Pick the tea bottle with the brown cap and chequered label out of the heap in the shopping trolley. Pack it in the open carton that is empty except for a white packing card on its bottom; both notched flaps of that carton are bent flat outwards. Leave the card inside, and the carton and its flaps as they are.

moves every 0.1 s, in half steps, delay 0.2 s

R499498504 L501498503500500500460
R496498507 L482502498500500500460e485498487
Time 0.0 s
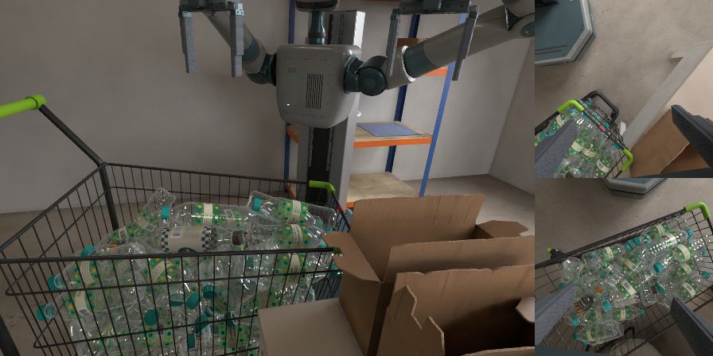C524 R474518439500600500583500444128e460467522 L592519436500600500583500444128e665482465

R491496510 L453510490500502500460e463492473
R479494520 L420518482501508498460
R468494529 L393524476501514496471
R458490541 L381528473501524496500
R450488549 L374532473501532496500
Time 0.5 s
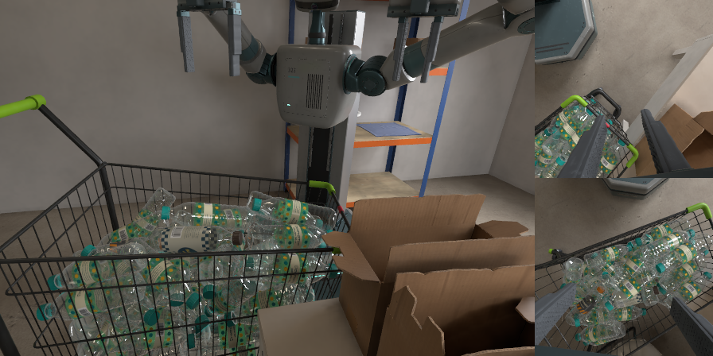C524 R471518441500600500583500444128e457466524 L580522433501600501581500441044e656478459

R446486555 L375534471503536495500
R442486557 L373536470502538494500e369474455
R440486556 L374538468502540494500e364480459
R440486556 L373538470502540494500e362490462
R447486554 L376540469502540494500e360502464
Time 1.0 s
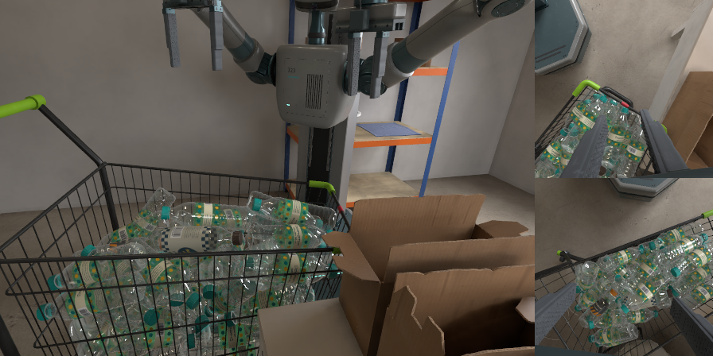C524 R459515452500600500583500444128e444463535 L552530426507600502563497422044e628470449

R453488548 L376540469502540494500e358512467
R463490538 L377542468502542494500e356520473
R474494528 L377544468502542494500e353528478
R483496518 L377548468502540494500e353536485
L379550469502540494500e351544492
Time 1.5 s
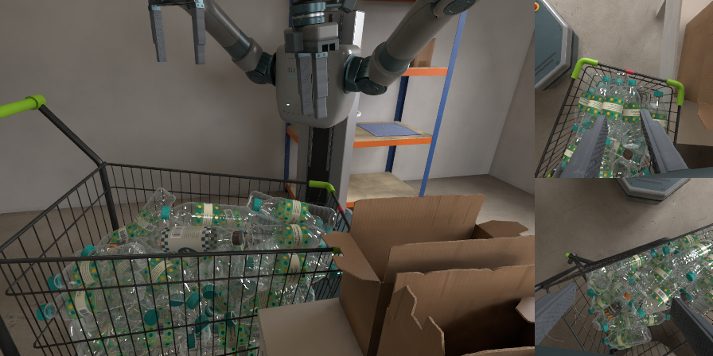C524 R449513461500600500583500444128e436461545 L525539418514599502535497407044e597473443

L381556468502540494500e351552499
L384558468502540494500e353560507
L389564468502540494500e353570514
L391570468501538496500e355576523
L401582472501532496500
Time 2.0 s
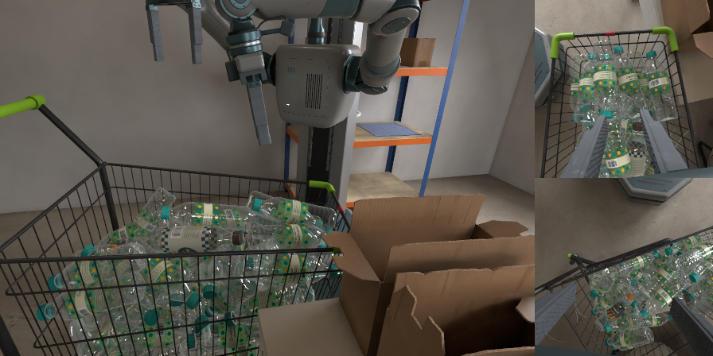C524 R448513462500600500583500444128e436461545 L499552411520598500506499400044e565484443

L414590474499524497500
L440592479498514499500
L467584485
L487560491
L498530496
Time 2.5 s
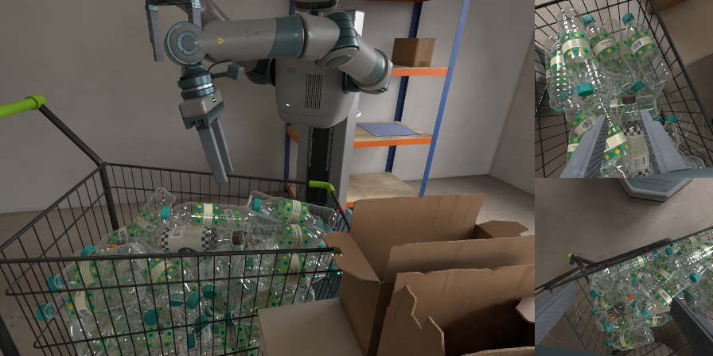C524 R448513462500600500583500444128e436461545 L481572406523597499489501401044e542502447

hold
hold
R501498503
hold
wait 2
R502496504 L504496505
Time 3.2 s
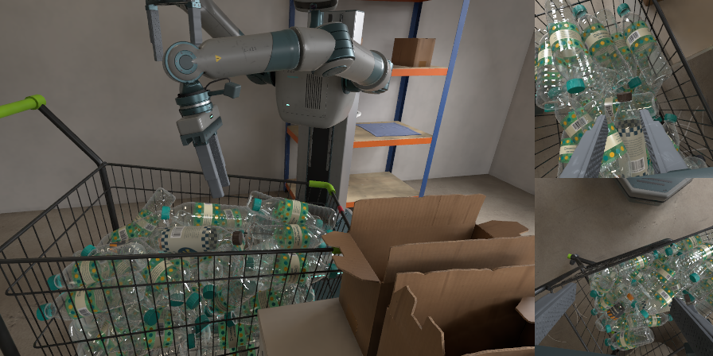C524 R448513462500600500583500444128e436461546 L481576405522598497489500401044e541504447

hold
hold
R503498502 L503498502
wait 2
L506516502
L512538501500502500500e502518494
L517560500
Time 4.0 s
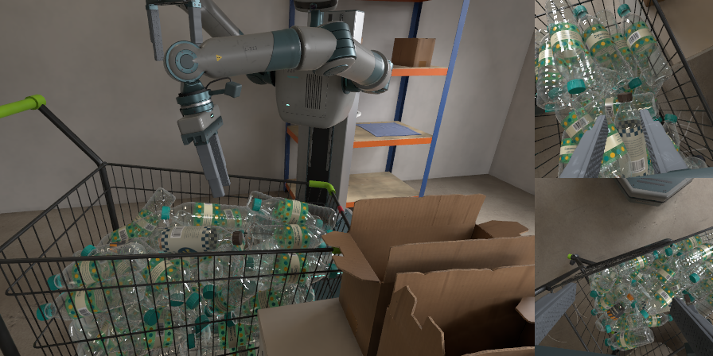C524 R448513463500600500583500444128e436461546 L481576405522598497489500401044e542504446

L519570496
L521578497
L521582497501502503500
L520582499e513542485
L520578499
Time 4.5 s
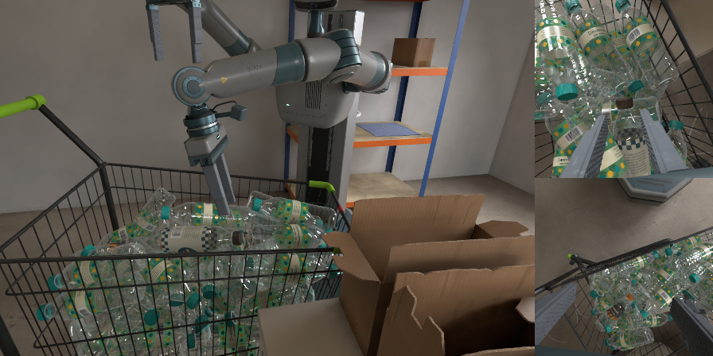C524 R448513463500600500583500444128e436461546 L484590405522597497488500401044e546511443

L517570500
L514560500
L512548501
L509536501
L506522502
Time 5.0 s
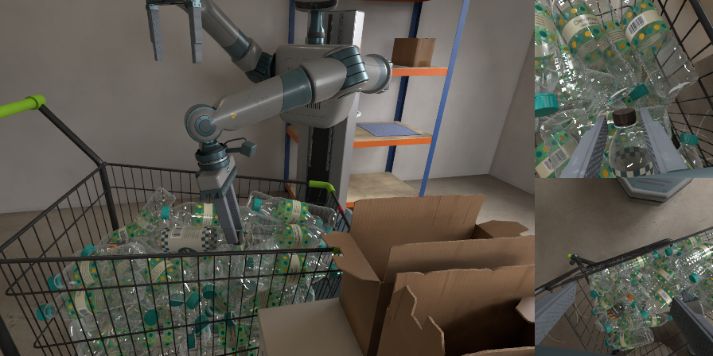C524 R448513463500600500583500444128e436460546 L488606404521598497487500401044e549518440

hold
hold
hold
L502496501500500500494
hold
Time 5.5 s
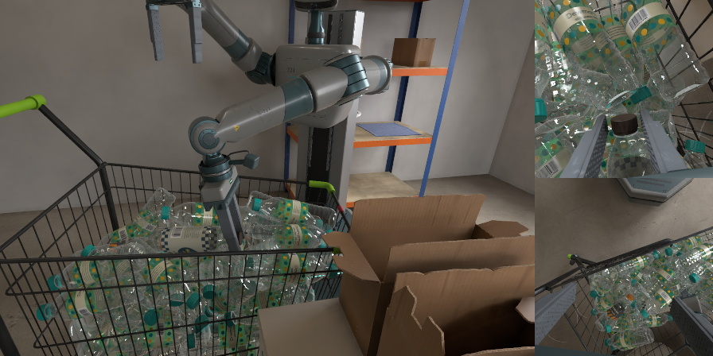C524 R448513463500600500583500444128e436460546 L489610404521598497487500401044e549520440

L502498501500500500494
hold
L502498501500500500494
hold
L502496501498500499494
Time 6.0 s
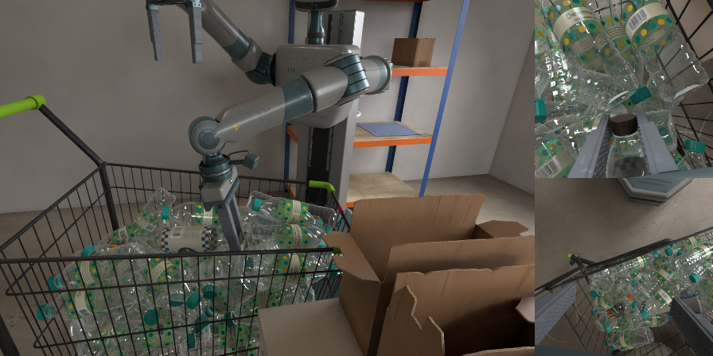C524 R448513463500600500583500444128e436460546 L489610404521598498487500401031e549520440

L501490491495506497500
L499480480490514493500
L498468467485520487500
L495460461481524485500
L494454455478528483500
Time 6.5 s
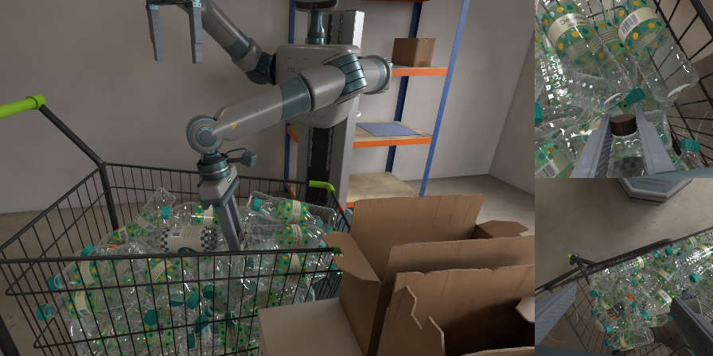C524 R448513463500600500583500444128e436460546 L489608401524597492481496402031e547519441

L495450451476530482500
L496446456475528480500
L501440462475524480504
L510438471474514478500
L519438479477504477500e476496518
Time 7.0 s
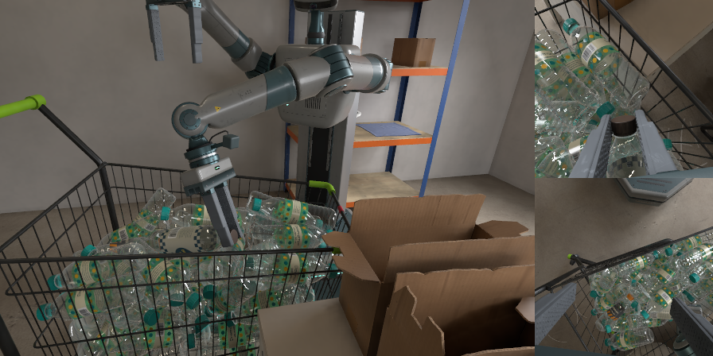C524 R448513463500600500583500444128e436460546 L487597391534589469459484410032e540514446

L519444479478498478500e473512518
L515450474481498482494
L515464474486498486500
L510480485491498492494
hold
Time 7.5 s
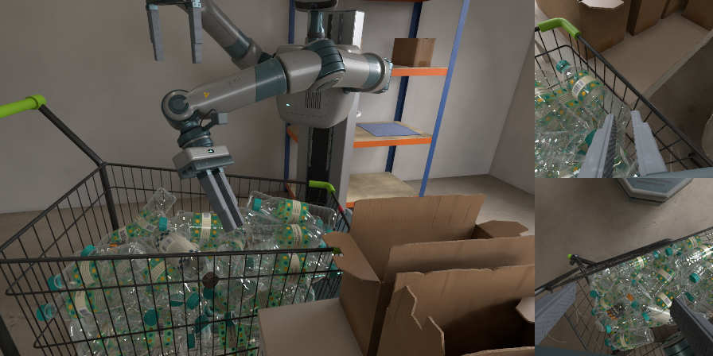C524 R448513463500600500583500444128e436461546 L490586385545577456455477414019e536513449

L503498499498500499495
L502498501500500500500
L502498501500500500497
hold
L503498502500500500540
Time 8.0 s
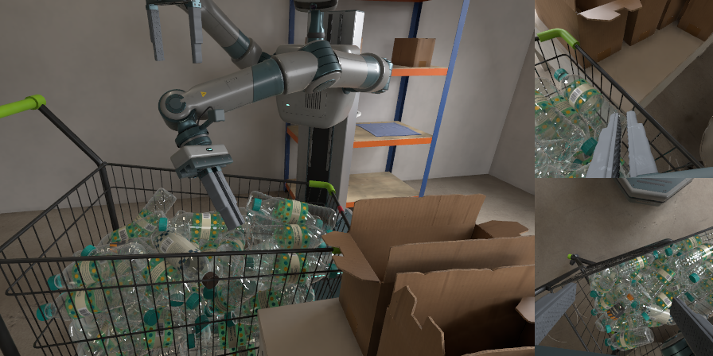C524 R448513463500600500583500444128e436461546 L491585384547576455455476414003e535514450

L496500507503504507540
L482502512509512516540
L474502517514518526527
L473502518516522530500
L474502517519522532500
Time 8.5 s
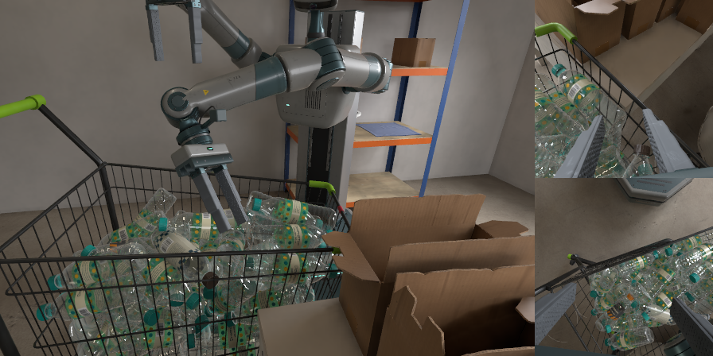C524 R448513463500600500583500444128e436461546 L488586385539581456452477415069e539511447

L474504517519522532500
L474502517519522532500
L474504517518524534500e567496468
L474504517518524534500
L476504518518524534500
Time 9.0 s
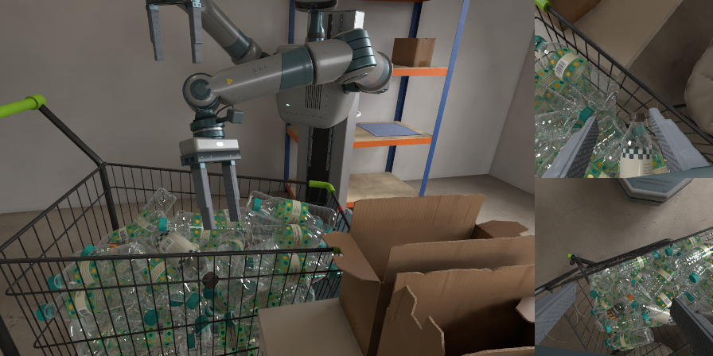C524 R448513463500600500583500444128e436461546 L482587388511592463444475421069e555507439

L476504518519522532500
L476504518519522532500
L474504517519522532500
L476504518518524534500
L476508518516522533500
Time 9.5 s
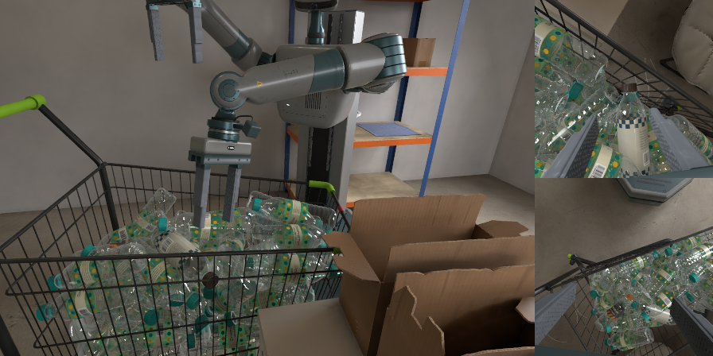C524 R448513463500600500583500444128e436461546 L476588392482596478437471428069e569511433

L476514515514520529500
L481514511512514522500
hold
hold
L499498504
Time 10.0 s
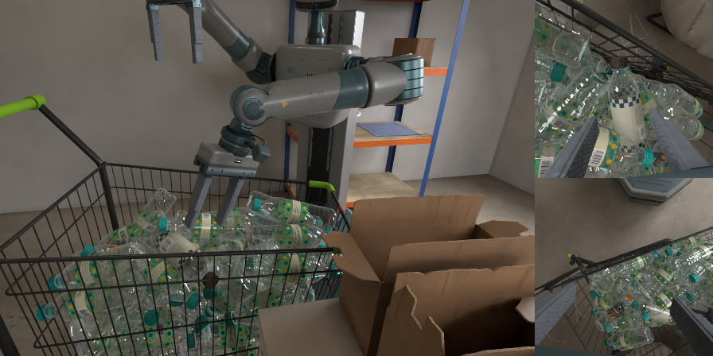C524 R448513463500600500583500444128e436461546 L472591394461592491434466433069e577519430

hold
hold
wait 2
L498498503
hold
hold
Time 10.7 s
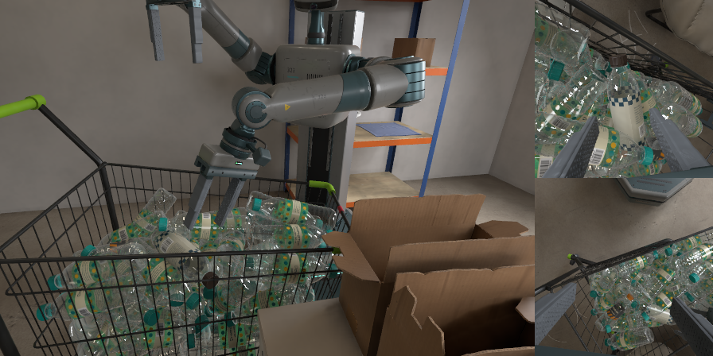C524 R449513463500600500583500444128e436461546 L472591395461592491434466433069e578519430

hold
L499502502
L494516498
L487534494502502501500
L478552493503502502500e462538506
L474564492505502503500
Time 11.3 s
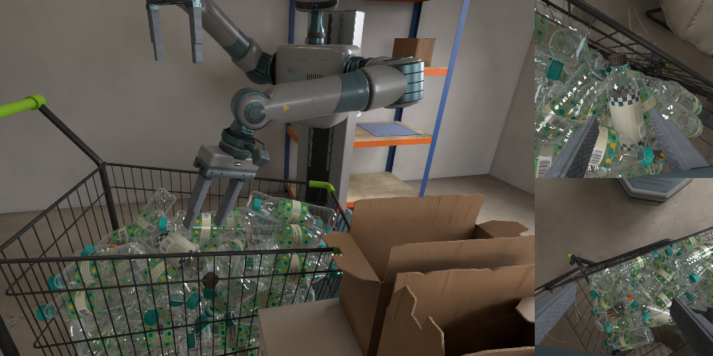C524 R449513463500600500583500444128e436461546 L471593394461592491434466433069e576522430

L470568494504500505500
L469568496504500505500
L471562497
L474554499
L478542500
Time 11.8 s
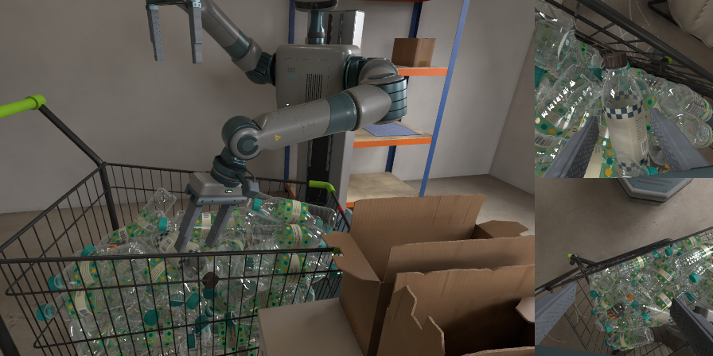C524 R448513463500600500583500444128e436460546 L464607393459591495434467433069e568532432

L486532500
L493518500
hold
hold
hold
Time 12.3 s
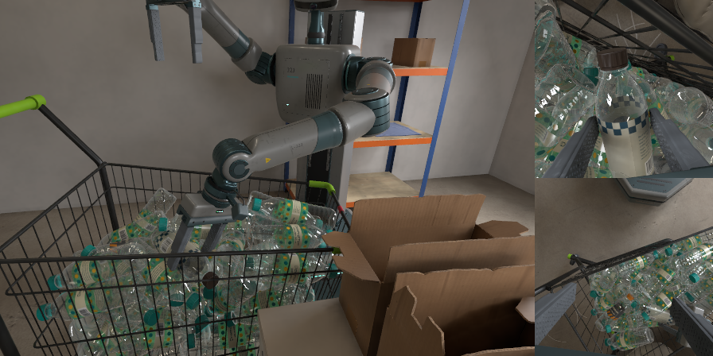C524 R448513463500600500583500444128e436460546 L460616392458591495434466433069e563537434

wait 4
L502496501
hold
hold
L502498501500500500497
hold
L501498503500500500497
hold
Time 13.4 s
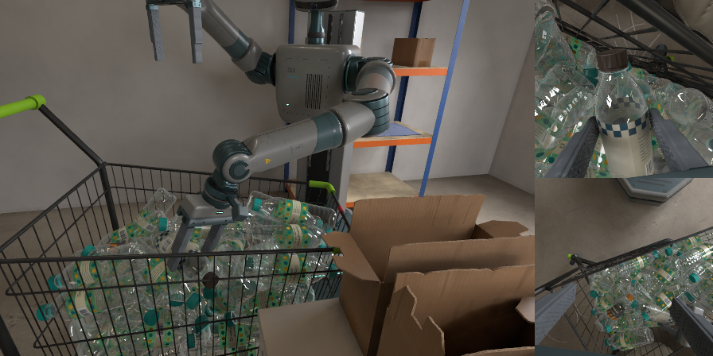C524 R448513463500600500583500444128e436460546 L461616392458591495434466432066e563537434

L501498503500500500497
hold
L502498501500500500497
hold
L501492503497498498500
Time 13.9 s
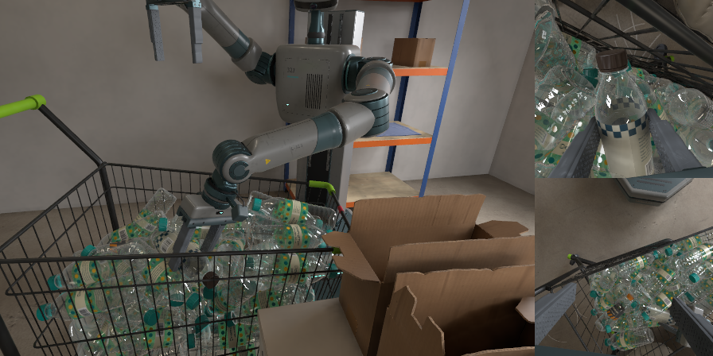C524 R448513463500600500583500444128e436460546 L461616392458591495434466432060e563537434

L502482504494492494497e489478502
L508474503488486489500e490458501
L515468503486480486500
L523468501483478482500
L530468498485476480500
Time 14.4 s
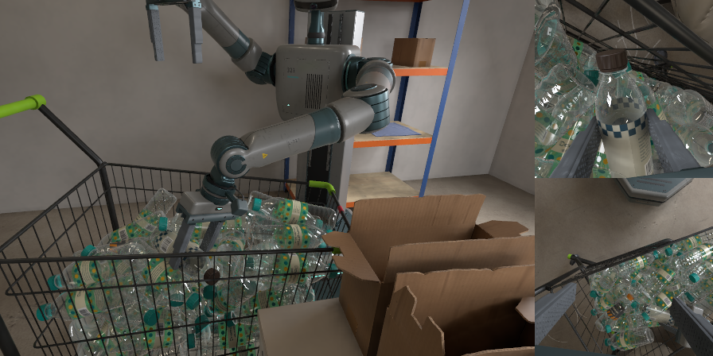C524 R448513463500600500583500444128e436461546 L461613392463592489437466430058e563531434

L535470495484478477500
L537466489483480474500
L537464489483484472500
L535460487481484471500
L531456490482482469500
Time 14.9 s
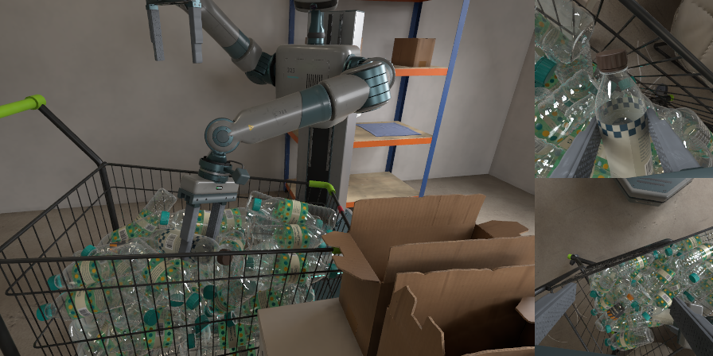C524 R448513463500600500583500444128e436461546 L468607390481594473443467425058e558520436

L531454490482478466500
L530454491484474467500
L533458491485470468500e424490545
L536458490491470474500
L539460488493472481500
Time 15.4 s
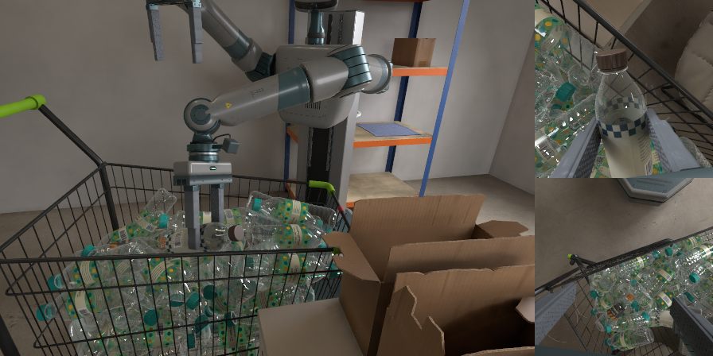C524 R448513463500600500583500444128e436461546 L475598388509591460448470420058e546514442

L542460487497478491500
L544456489498484496500
L543444490500490500500
L542430495
L547414495502496504500e546446485
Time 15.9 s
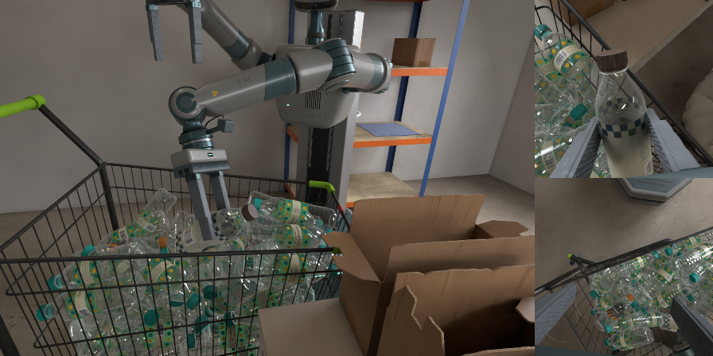C524 R448513463500600500583500444128e436461546 L483589385526588460460471413058e544510444

L552400494504494505500e558438489
L564392490508492510500e571434485
L577396489510488514500
L590404484512486518500
L602418482514482522500
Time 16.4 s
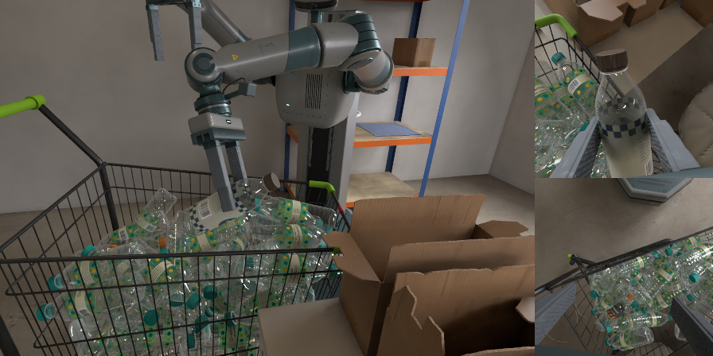C524 R448513463500600500583500444128e436460546 L495569383523590463465472410058e560495440

L608430479518480524500
L614442478518478527500e623484482
L617452477520478528500e627494487
L622462476520478528500e625502490
L623470475520478528500e621514492
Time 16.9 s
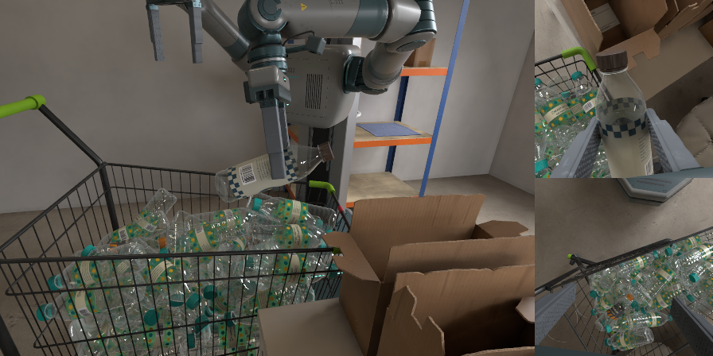C524 R449513463500600500583500444128e436461546 L517553378511597476483478404058e588489435

L624478473518478527500e615518498
L624484473518480527500
L624488473515482524500
L627494472514484522500
L627500472512486518500
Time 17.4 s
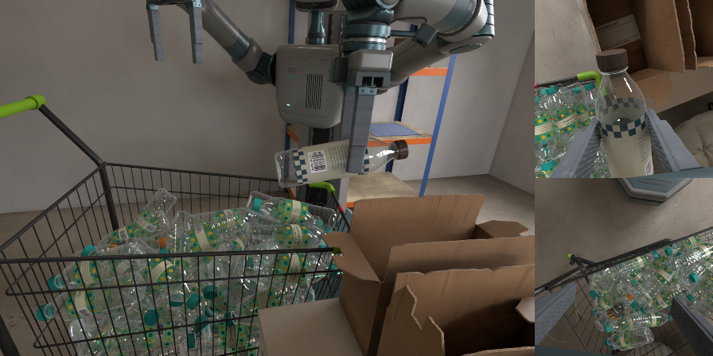C524 R449513463500600500583500444128e436461546 L545547372492599491502491400058e616493435

L624506473509488511500e565528508
L616510474507492507500e554520512
L602512477
L583512481
L557508488
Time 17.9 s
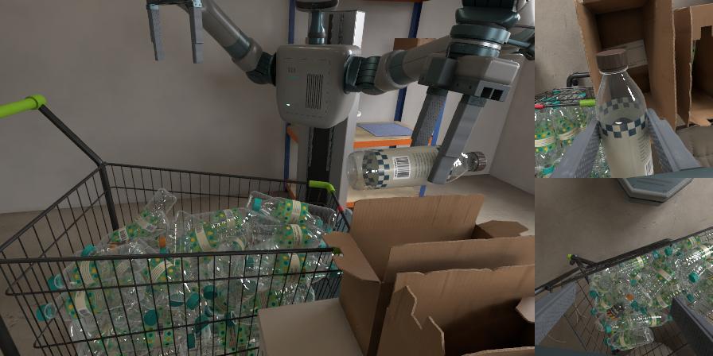C524 R449513463500600500583500444128e436461546 L572549365481598498512500401058e632499437

L529504496
hold
hold
hold
L501496503
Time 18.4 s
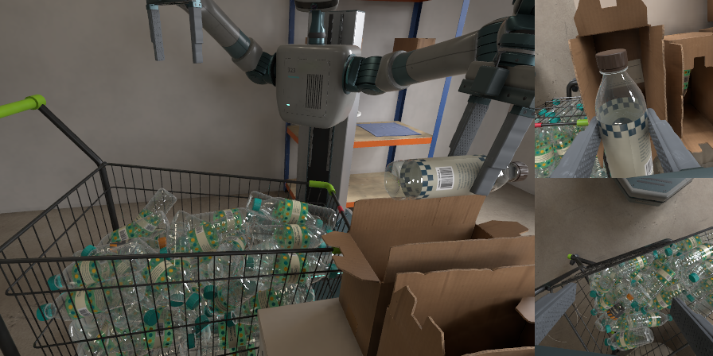C524 R449513463500600500583500444128e436461546 L582551363481598498512500401058e635500438

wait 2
L498496503
hold
L498496503499500502500
L499496504
hold
L501500503
L497522498
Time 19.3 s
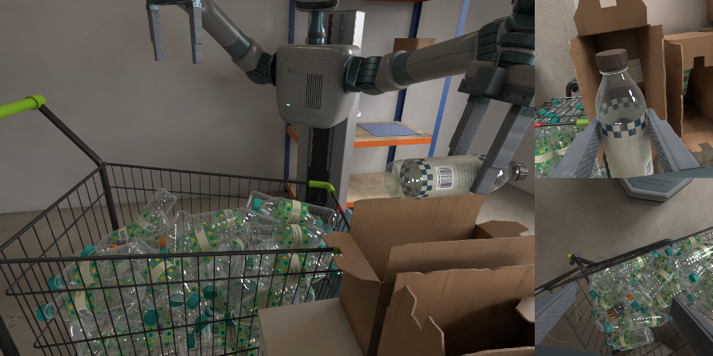C524 R449513463500600500583500444128e436461546 L582551363481598498512500401058e635500438

L496548492
L495578489497500501500
L496594488494500501500e507538493
L497604491492500502500e517538500
L498606492489500502500
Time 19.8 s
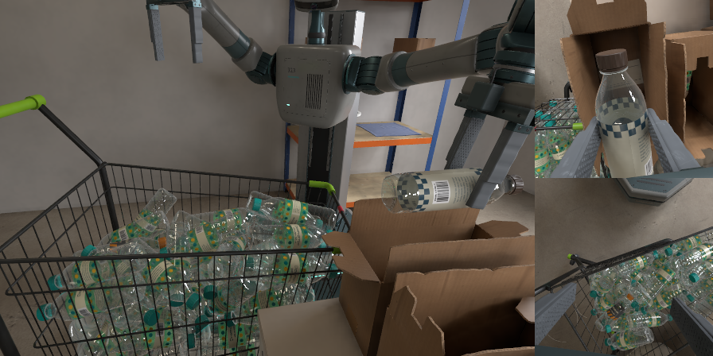C524 R449513463500600500583500444128e436461546 L581560361481598497512499401058e636506437

L498604492489500502500
L500598493489500502500
L500584493492500502500
L501564496494500501500
L499536497
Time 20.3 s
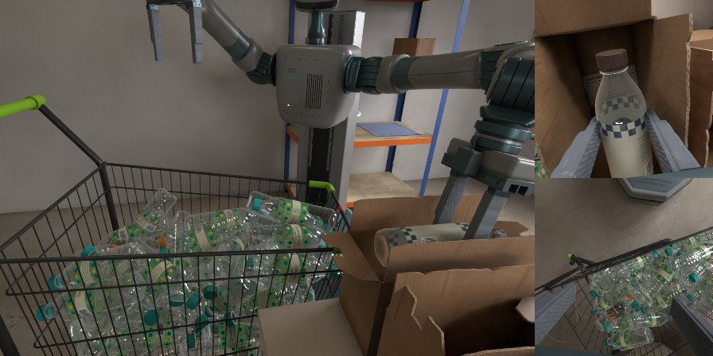C524 R449513463500600500583500444128e436461546 L581584358480597490512492401058e641515437

L499514502
hold
hold
hold
L499498502
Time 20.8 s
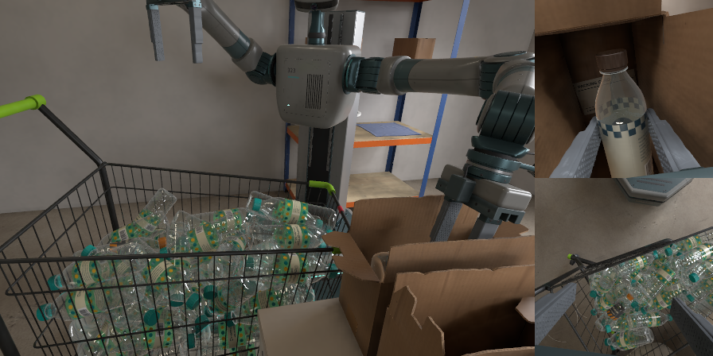C524 R449513463500600500583500444128e436461546 L581591358479597488512491401058e641517437

L499502502
L499506502
L499508502
L499508502497500501500
L498508506
L499508509
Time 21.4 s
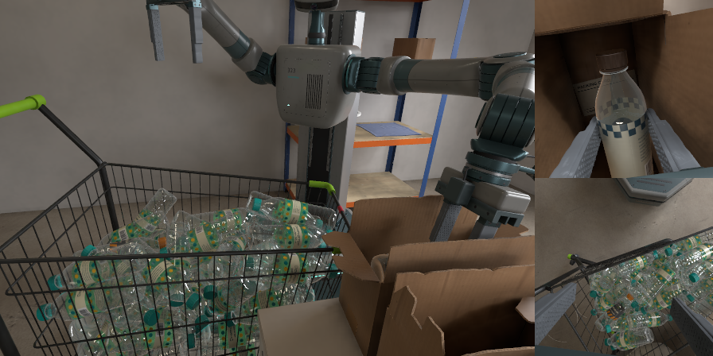C524 R449513463500600500583500444128e436461546 L581592358479597488512491401058e641518437

L499508509
L499508509
L499508509
L500508507
L501510506
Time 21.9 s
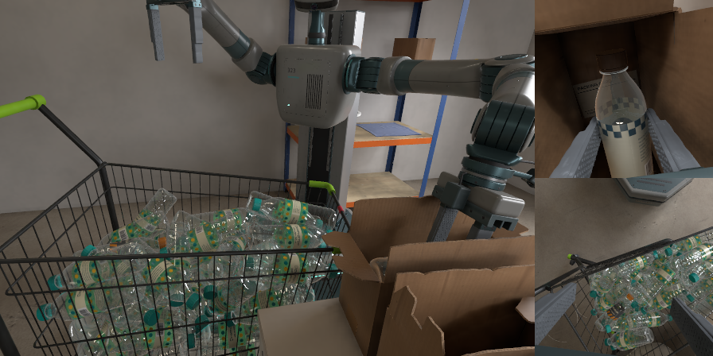C524 R449513463500600500583500444128e436461546 L580595359479597487512490401058e642519438

L501510503e492498497
Le491496496
hold
hold
hold
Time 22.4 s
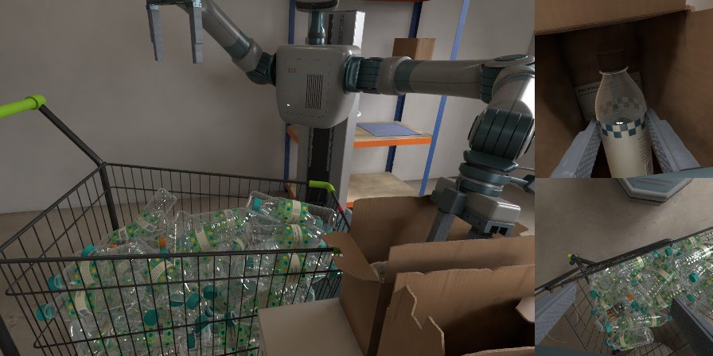C524 R449513463500600500583500444128e436461546 L581597359479597487512490401058e642519438

hold
hold
L498496503
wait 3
L499510509507500500500
L498526513514500500500
L498542518516500501500
L499550516513500502500
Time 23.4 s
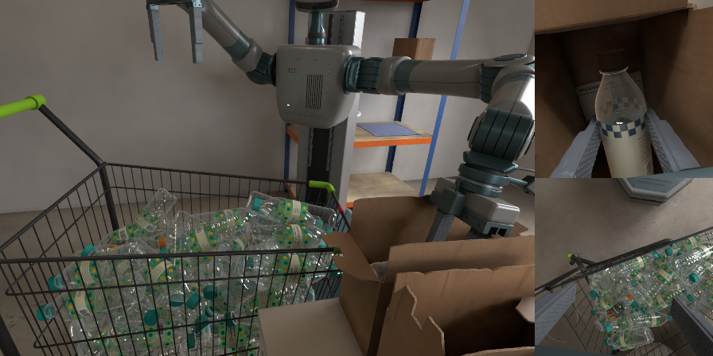C524 R449513463500600500583500444128e436461546 L580599360479597491513494401058e641519437

L501548513509500501500
L501544510
L498540506
L498536503
L499530502
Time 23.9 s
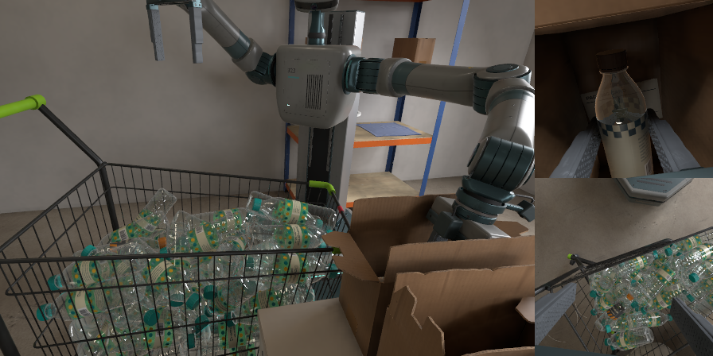C524 R449513463500600500583500444128e436461546 L580610362478598498512501401058e638525435

L501526503
L501522503
L501518503
L499510502
hold
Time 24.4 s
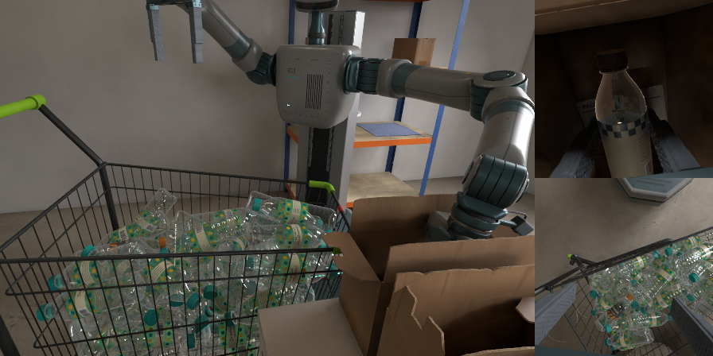C524 R449513463500600500583500444128e436461546 L580617362478598498512501401058e637528435

hold
hold
L501496503500500500518
hold
hold
hold
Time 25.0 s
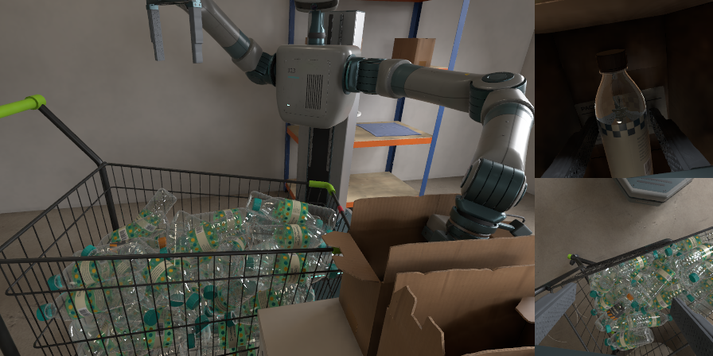C524 R449513463500600500583500444128e436461546 L580617362478598498512501401076e637528435

L501494503
L501476503
L499454502e497478501
L499424502e500466500
L499404502e504458505
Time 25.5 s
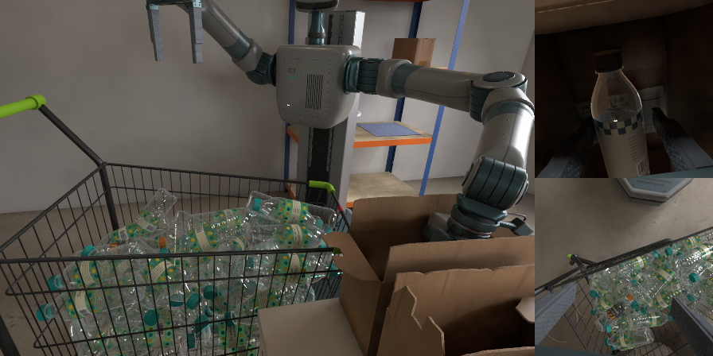C524 R449513462500600500583500444128e436461546 L580614362478598498512501401076e637527435

L499386502e504456505
L499374502e501452506
L499366502e497450505
L501366503e490452501
L499366502e486452503
